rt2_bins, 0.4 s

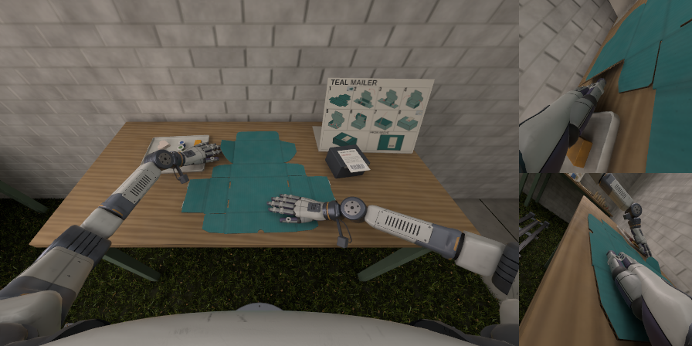R 433 -123 724, 12 33 -94, 26 90 35, 34, tips 55 106 71, 27 149 89, 5 160 94, -18 150 91, -40 125 82. L 689 249 751, 35 -6 -94, -64 71 -28, 29, tips 56 -104 74, 27 -142 99, 5 -153 102, -18 -144 99, -40 -123 85. Base. Head 0 50. Camera 122 0 1366, 65 0 -76, 0 -100 0

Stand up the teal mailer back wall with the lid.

0 128 128 128 128 128 128 207 128 128 129 128 126 130 127 126 130 128 124 132 129 127 129 150 71 125 121 122 119 179 128 128 128 128 128 128 128 128 128 128 129 128 128 128 128 128 128 128 128 128
